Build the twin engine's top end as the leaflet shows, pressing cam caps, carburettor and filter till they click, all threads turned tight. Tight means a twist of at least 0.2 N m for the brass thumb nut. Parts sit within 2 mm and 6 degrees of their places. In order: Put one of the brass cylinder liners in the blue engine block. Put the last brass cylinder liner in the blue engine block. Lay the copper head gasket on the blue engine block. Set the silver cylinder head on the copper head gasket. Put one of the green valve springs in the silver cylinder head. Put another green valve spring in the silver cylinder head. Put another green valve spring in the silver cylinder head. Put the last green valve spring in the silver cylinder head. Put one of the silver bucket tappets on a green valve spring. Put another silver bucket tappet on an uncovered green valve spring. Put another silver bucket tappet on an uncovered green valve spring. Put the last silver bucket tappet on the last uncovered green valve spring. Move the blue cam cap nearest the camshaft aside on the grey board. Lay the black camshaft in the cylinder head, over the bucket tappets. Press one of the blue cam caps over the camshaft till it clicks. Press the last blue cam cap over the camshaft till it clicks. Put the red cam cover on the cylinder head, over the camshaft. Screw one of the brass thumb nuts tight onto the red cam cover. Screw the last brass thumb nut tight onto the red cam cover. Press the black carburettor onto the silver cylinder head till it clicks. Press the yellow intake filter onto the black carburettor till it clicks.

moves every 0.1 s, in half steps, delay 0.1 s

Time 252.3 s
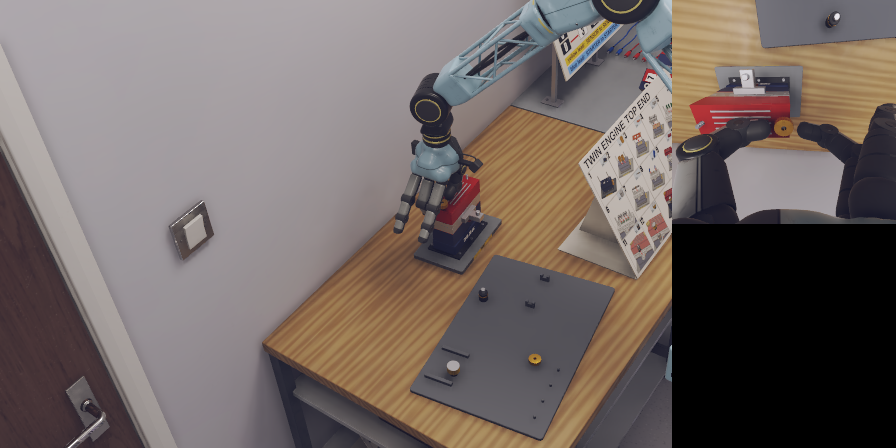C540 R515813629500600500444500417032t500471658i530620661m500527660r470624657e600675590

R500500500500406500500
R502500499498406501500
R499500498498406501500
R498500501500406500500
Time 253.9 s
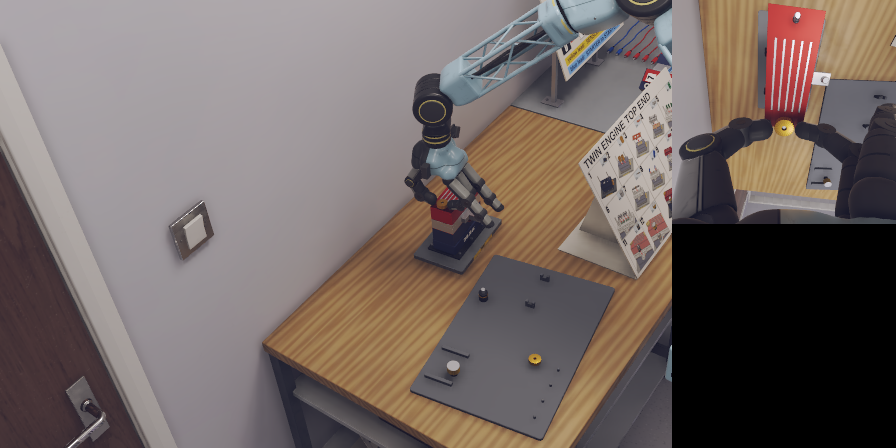C540 R515813629500600500585500447025t500474658i530620661m500523660r470625657e612686605

R500502500t500503500m500495500
R500500500500506500500t500503500m500500499
R500500500500538500500t500499499m500499499
R500500500500572500500t500501498i500503497m500495497r500498502
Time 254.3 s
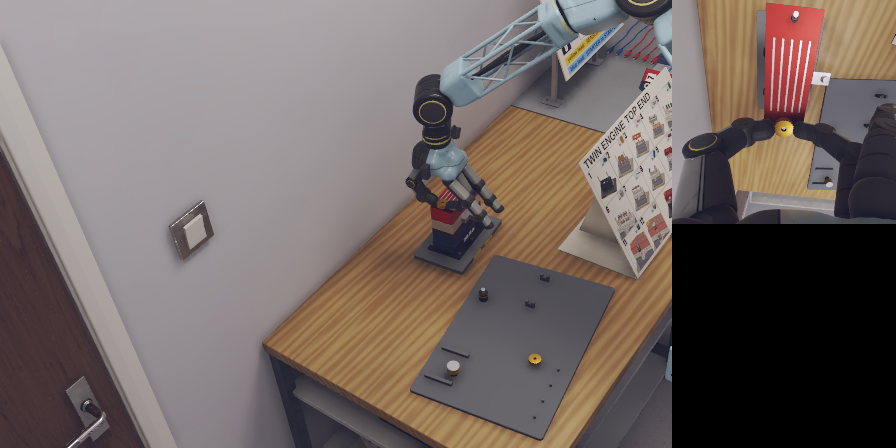C540 R515814629500600500583500444021t500477659i530620661m500521660r470625657e612686605

R502500499500592500500t500504497i500499500m500490496r500493506
R500500500500594500500t500506497i500496503m500487495r500493506
R501500502500596500500i500494504r500492506
R501500502500596500500t500506497i500496503r500492506
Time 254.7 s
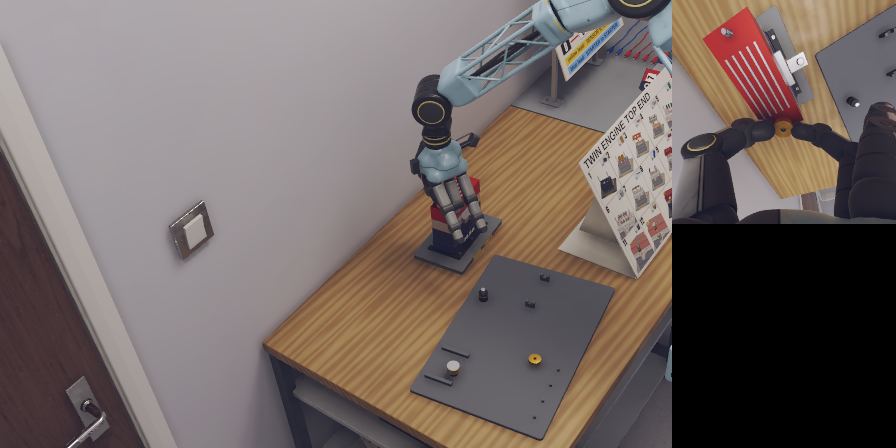C540 R515814629500600500534500406018t500477657i530613666m500519659r470619662e608682600

R501498502500596500500i500498502r500492506
R501500502500594500500r500492505
R501500502500594500500i500500499r500492505
R503500501500594500500t500506498i500499500r500492505
